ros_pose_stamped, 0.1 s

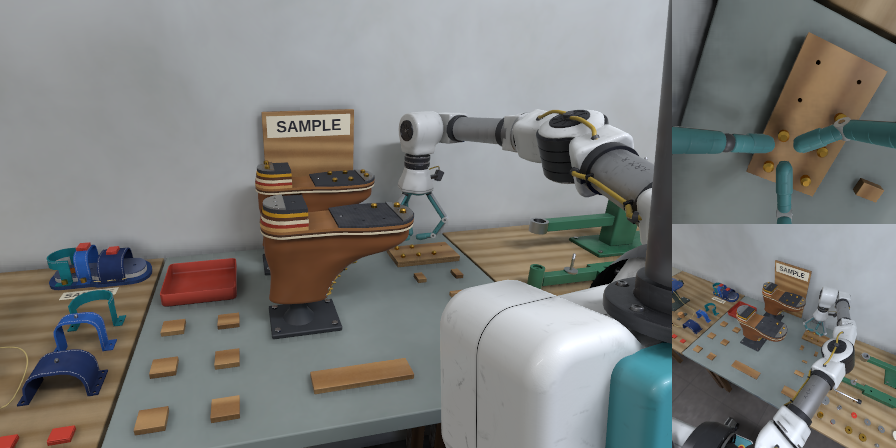R 782 -269 23, -1 0 -100, -97 24 1, 19, tips 0 -16 168, 14 8 167, -14 8 168. Base. Camera -76 247 485, 87 -32 -38, -34 -94 0
pose: {position: {x: 0.7819, y: -0.2686, z: 0.0235}, orientation: {x: 0.616, y: -0.788, z: -0.004, w: 0.003}}
gripper: {position: 0.0193}
thumb: {thumb_x: 0.0000, thumb_y: -0.0160, thumb_z: 0.1677}
index: {index_x: 0.0139, index_y: 0.0082, index_z: 0.1672}
middle: {middle_x: -0.0138, middle_y: 0.0082, middle_z: 0.1676}
base: {forward: 0.0000, left: 0.0000, turn_left: 0.000}

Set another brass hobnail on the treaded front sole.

pose: {position: {x: 0.7841, y: -0.2709, z: 0.0116}, orientation: {x: 0.616, y: -0.788, z: -0.001, w: 0.002}}
gripper: {position: 0.0195}
thumb: {thumb_x: 0.0000, thumb_y: -0.0162, thumb_z: 0.1678}
index: {index_x: 0.0140, index_y: 0.0083, index_z: 0.1671}
middle: {middle_x: -0.0139, middle_y: 0.0082, middle_z: 0.1675}
base: {forward: 0.0001, left: 0.0001, turn_left: 0.000}
